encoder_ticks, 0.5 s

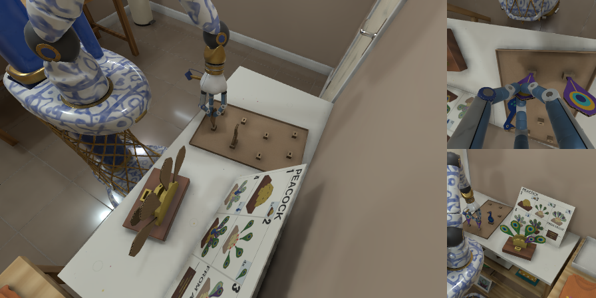R joints -38 34 -3 114 -22 39 -14, 427 182 106, 9 -25 -96, 40 90 -20, 4, tips 0 -11 146, 7 3 147, -11 6 147. Torso joints 562. Base. Camera 682 -246 669, -22 47 -85, 87 48 4
1616,2434,2015,3340,1801,2490,1891,4,0,-11,146,7,3,147,-11,6,147,562,0,0,2048

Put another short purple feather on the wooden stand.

1618,2422,2018,3339,1803,2503,1886,44,0,21,123,-30,-17,108,30,-17,108,562,0,0,2048
